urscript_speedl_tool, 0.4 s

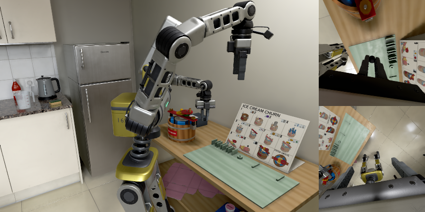R 283 137 804, 0 100 0, -18 0 -98, 110. L 268 495 1287, 0 100 0, 100 0 8, 17. Base. Camera 712, -1 30 95, 100 2 0

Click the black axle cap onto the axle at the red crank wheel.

speedl(in_tool([0.000, 0.000, 0.000, 0.00, 0.00, 0.00]), a=5) # right
rq_move(0) # right
speedl(in_tool([0.192, -0.084, -0.096, 0.00, 0.00, 0.00]), a=5) # left
rq_move(254) # left
set_base([0.000, 0.000, 0.000])
